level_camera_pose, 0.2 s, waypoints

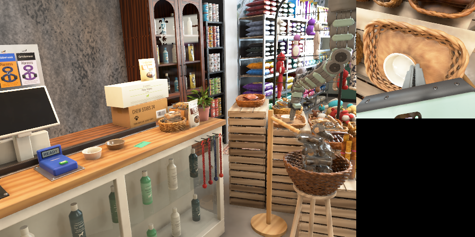R 848 551 2011, -3 96 28, 11 29 -95, 3. Base. Camera 607, -2 24 97, 100 6 0
R712638753497596528511529405003 B500500500

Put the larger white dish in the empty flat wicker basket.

R712639753497596529511529405000
